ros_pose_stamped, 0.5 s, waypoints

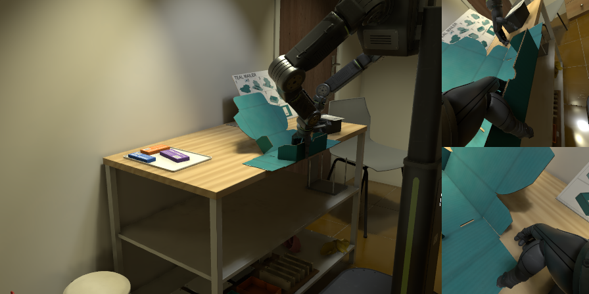R 469 -233 827, -39 20 -90, 90 30 -32, 71, tips 12 -4 104, 18 82 105, 3 78 105, -10 73 103, -23 82 89. L 342 54 817, -3 5 -100, -71 70 6, 70, tips 13 1 105, 18 -80 105, 3 -83 105, -10 -80 102, -24 -81 90. Base. Camera -521 1586 1339, 62 -73 -27, -76 -64 -1
right_pose: {position: {x: 0.4687, y: -0.2330, z: 0.8269}, orientation: {x: -0.589, y: -0.776, z: 0.037, w: 0.222}}
right_gripper: {position: 0.0706}
right_thumb: {thumb_x: 0.0125, thumb_y: -0.0035, thumb_z: 0.1043}
right_index: {index_x: 0.0179, index_y: 0.0817, index_z: 0.1053}
right_middle: {middle_x: 0.0028, middle_y: 0.0777, middle_z: 0.1050}
right_ring: {ring_x: -0.0100, ring_y: 0.0731, ring_z: 0.1025}
right_little: {little_x: -0.0234, little_y: 0.0816, little_z: 0.0891}
left_pose: {position: {x: 0.3416, y: 0.0545, z: 0.8174}, orientation: {x: 0.383, y: -0.923, z: -0.029, w: 0.006}}
left_gripper: {position: 0.0695}
left_thumb: {thumb_x: 0.0130, thumb_y: 0.0008, thumb_z: 0.1051}
left_index: {index_x: 0.0177, index_y: -0.0797, index_z: 0.1054}
left_middle: {middle_x: 0.0030, middle_y: -0.0829, middle_z: 0.1054}
left_ring: {ring_x: -0.0104, ring_y: -0.0803, ring_z: 0.1016}
left_little: {little_x: -0.0237, little_y: -0.0805, little_z: 0.0896}
base: {forward: 0.0000, left: 0.0000, turn_left: 0.000}

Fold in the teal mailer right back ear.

right_pose: {position: {x: 0.4658, y: -0.1826, z: 0.8260}, orientation: {x: -0.589, y: -0.776, z: 0.037, w: 0.221}}
right_gripper: {position: 0.0747}
right_thumb: {thumb_x: 0.0131, thumb_y: -0.0029, thumb_z: 0.1039}
right_middle: {middle_x: 0.0033, middle_y: 0.0866, middle_z: 0.1046}
right_ring: {ring_x: -0.0132, ring_y: 0.0905, ring_z: 0.1000}
right_little: {little_x: -0.0236, little_y: 0.0830, little_z: 0.0889}
left_pose: {position: {x: 0.3410, y: 0.0573, z: 0.8063}, orientation: {x: 0.383, y: -0.922, z: -0.049, w: 0.019}}
left_gripper: {position: 0.0355}
left_thumb: {thumb_x: 0.0132, thumb_y: -0.0211, thumb_z: 0.1033}
left_index: {index_x: 0.0175, index_y: -0.0656, index_z: 0.1045}
left_middle: {middle_x: 0.0030, middle_y: -0.0731, middle_z: 0.1045}
left_ring: {ring_x: -0.0104, ring_y: -0.0750, ring_z: 0.1016}
left_little: {little_x: -0.0228, little_y: -0.0765, little_z: 0.0916}
base: {forward: 0.0001, left: -0.0001, turn_left: -0.001}
